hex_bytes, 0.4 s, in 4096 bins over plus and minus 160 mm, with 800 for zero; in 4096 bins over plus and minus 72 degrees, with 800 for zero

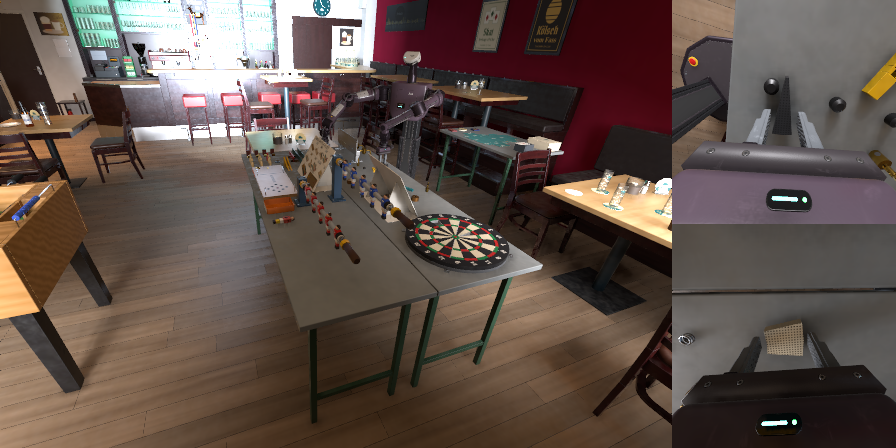R -75 824 2544, 0 100 0, -41 0 91, 67. L 394 824 2473, 0 100 0, -86 0 -51, 37. Base. Camera 852, 1 50 87, 100 -2 0

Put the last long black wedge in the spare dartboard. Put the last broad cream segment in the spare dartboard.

7FA80780B8008008006457FF7F980F800800800A8D800800800
